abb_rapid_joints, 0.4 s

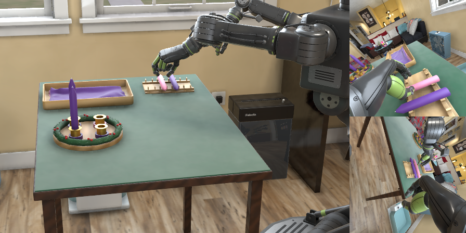R joints 70 28 -47 59 88 -82 -74, 622 -178 100, 24 1 -97, -1 100 1, 5, tips 15 32 124, 16 61 125, 6 44 74, -10 40 66, -22 39 60. L joints 93 13 -111 71 45 -80 124, 674 125 70, 35 1 -94, -62 -75 -24, 28, tips 15 -25 124, 24 -68 125, 6 -68 125, -10 -40 66, -21 -39 59. Torso joints 307. Base. Camera -649 1692 720, 58 -72 -38, -78 -63 1
T_ROB_R: MoveAbsJ [70.0,28.5,-47.0,58.8,88.0,-82.4,-74.4], vmax, fine, tool0;
T_ROB_R: g_MoveTo 5.1;
T_ROB_R: Set_thumb [14.8,32.1,124.2];
T_ROB_R: Set_index [15.6,60.8,125.1];
T_ROB_R: Set_middle [6.2,43.7,74.3];
T_ROB_R: Set_ring [-9.8,40.0,66.1];
T_ROB_R: Set_little [-21.5,39.3,59.6];
T_ROB_L: MoveAbsJ [92.8,13.4,-110.8,70.8,45.4,-79.6,123.8], vmax, fine, tool0;
T_ROB_L: g_MoveTo 28.0;
T_ROB_L: Set_thumb [14.8,-25.2,124.0];
T_ROB_L: Set_index [23.5,-68.4,125.3];
T_ROB_L: Set_middle [6.4,-67.9,125.2];
T_ROB_L: Set_ring [-10.2,-40.3,66.2];
T_ROB_L: Set_little [-21.4,-39.2,59.4];
Set_torso [307.1];
Set_base [0.0,0.0,0.0];

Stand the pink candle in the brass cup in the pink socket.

T_ROB_R: MoveAbsJ [70.2,28.5,-47.0,58.8,88.0,-82.5,-74.4], vmax, fine, tool0;
T_ROB_R: g_MoveTo 5.3;
T_ROB_R: Set_thumb [15.4,32.7,123.9];
T_ROB_R: Set_index [15.4,61.4,125.2];
T_ROB_R: Set_middle [6.2,43.6,74.2];
T_ROB_R: Set_ring [-9.9,40.2,65.7];
T_ROB_R: Set_little [-21.1,39.4,59.5];
T_ROB_L: MoveAbsJ [91.3,13.1,-111.8,69.9,44.7,-78.4,125.2], vmax, fine, tool0;
T_ROB_L: g_MoveTo 28.3;
T_ROB_L: Set_thumb [14.9,-25.0,124.0];
T_ROB_L: Set_index [23.6,-68.6,125.3];
T_ROB_L: Set_middle [6.4,-68.1,125.2];
T_ROB_L: Set_ring [-10.3,-40.5,65.4];
T_ROB_L: Set_little [-21.1,-39.3,59.5];
Set_torso [305.6];
Set_base [0.1,0.0,0.0];
